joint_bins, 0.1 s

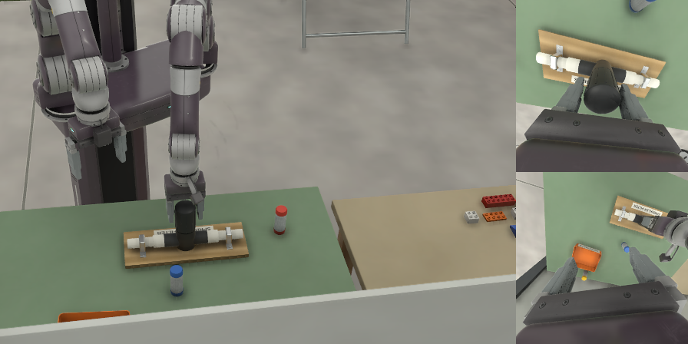R joints 12 4 9 112 0 55 -12, 376 -256 374, 0 0 -100, 0 100 0, 94. L joints -36 37 30 87 0 26 -168, 387 -47 120, -1 1 -100, -40 -92 0, 63. Torso joints 816. Base. Camera 1490 -720 1353, -59 48 -64, 59 80 6

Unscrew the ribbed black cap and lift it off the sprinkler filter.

128 128 128 128 128 128 128 255 128 128 128 128 128 128 129 62 128 128 128 128
